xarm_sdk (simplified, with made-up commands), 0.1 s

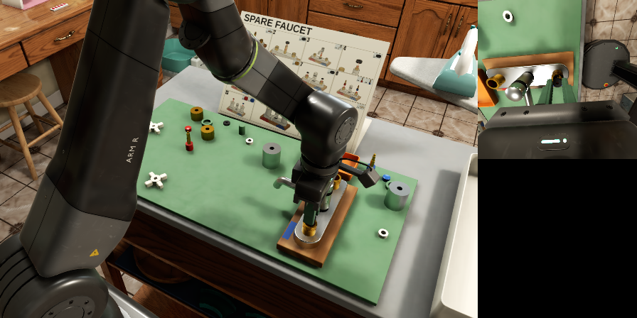R 479 -189 108, 0 0 -100, -100 -8 0, 18. Base. Camera -39 -360 715, 63 41 -66, 55 -84 0
arm.set_servo_cartesian([478.9, -189.1, 107.8, -179.9, 0.0, -85.4])
arm.set_gripper_position(138)
base.move(0.0, 0.0, 0.0)

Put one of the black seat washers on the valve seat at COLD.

arm.set_servo_cartesian([478.7, -186.8, 99.4, -179.9, -0.1, -85.5])
arm.set_gripper_position(129)
base.move(0.1, 0.0, 0.0)
